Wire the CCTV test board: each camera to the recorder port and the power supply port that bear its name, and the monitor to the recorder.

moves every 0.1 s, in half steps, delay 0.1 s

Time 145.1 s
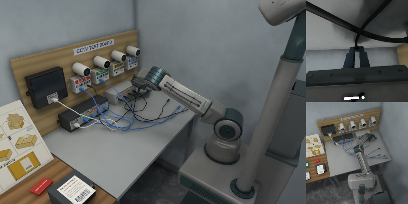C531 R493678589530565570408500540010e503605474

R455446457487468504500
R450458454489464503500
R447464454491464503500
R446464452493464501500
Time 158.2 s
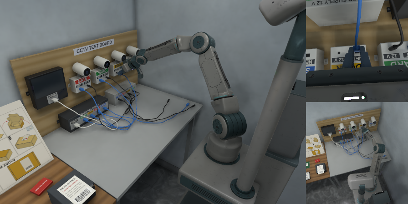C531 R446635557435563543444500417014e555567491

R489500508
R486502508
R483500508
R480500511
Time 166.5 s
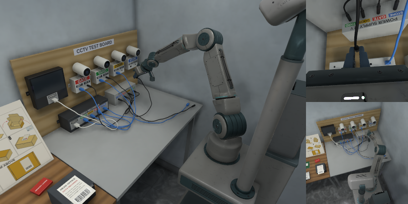C531 R468642564448569551430500428010e561561486

R435472513506472509500
R446482516504482507500
R463492516504492504500
R479496507501496501500
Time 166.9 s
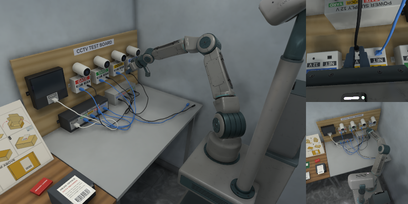C531 R456636567437564544443500418010e565571498

hold
R501500501
hold
hold
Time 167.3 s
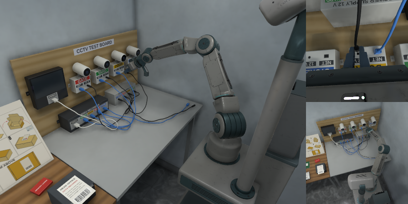C531 R454636568436564543444500417010e564573500

hold
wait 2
R497494503501500501500
R493490504
R491490506
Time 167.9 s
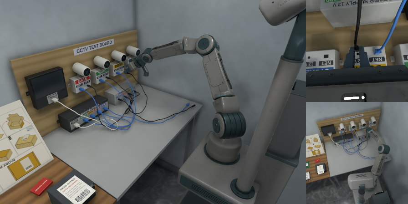C531 R454636568436563543444500417010e563573500

R491494506
R490496507
R489500508
R486500508
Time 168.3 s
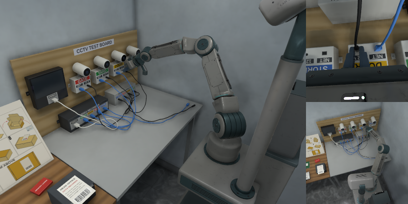C531 R452634569436563543444500417010e562574501

R484500510501500501500
R481500512
R480500514
R483500514
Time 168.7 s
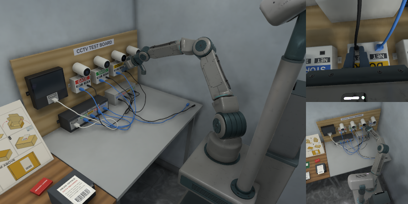C531 R449635571436564543444500417010e560576502

hold
R487500510
hold
hold
R493500504501502501500
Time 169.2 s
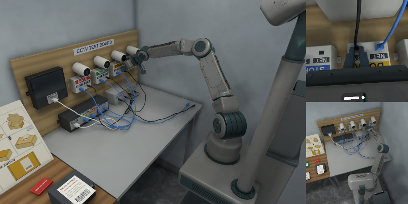C531 R449635571436564543444500417010e560577503

R500500500500502500515
R499502499500500500500
hold
R500498500
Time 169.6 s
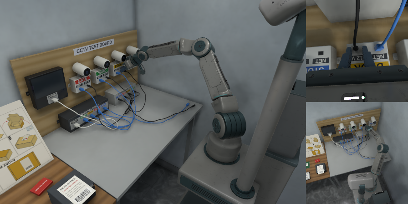C531 R448635571437564543444500417025e560577502

R504496499
R517488489
R536478479500504500500e532466478
R559474471499514499500
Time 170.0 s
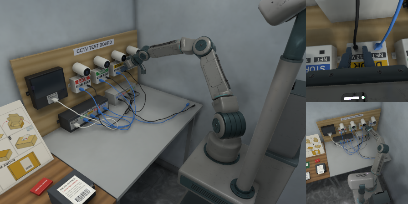C531 R451633569437564543444500417025e561575501

R573480466497524497500
R576492466496530496500
R575504472496534496500
R577512479496536496500
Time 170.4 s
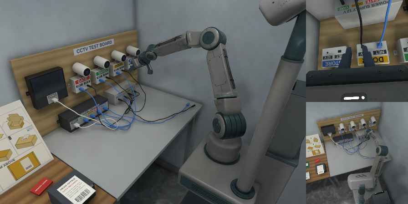C531 R469631562449567555427500432025e564558482

R575514480496536496500
R577518482494536497500e492474446
R577522484494536497500
R579524484493536496500
